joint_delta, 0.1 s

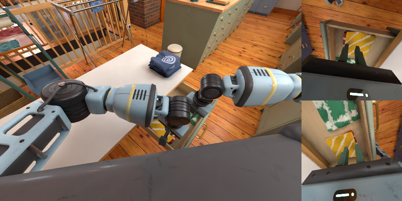R joints 110 58 -105 122 79 -71 -58, 401 -243 821, -2 8 -100, -83 -56 -2, 20. L joints 103 -6 -99 99 72 -84 53, 333 -121 825, 5 -4 -100, 80 60 1, 20. Torso joints 414. Base. Head -8 55. Camera 182 -10 1309, 57 -8 -82, -14 -99 0

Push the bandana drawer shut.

R508549514532491504553500 L526550519560524482468500
